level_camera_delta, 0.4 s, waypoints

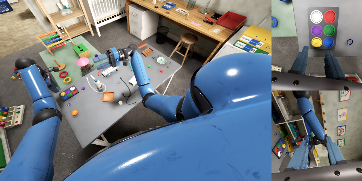R -209 400 410, -87 0 -50, 0 -100 0, 43. L -557 600 379, 0 100 0, 51 0 -86, 39. Base. Camera 690, 0 86 52, 100 0 0

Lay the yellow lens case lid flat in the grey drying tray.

done
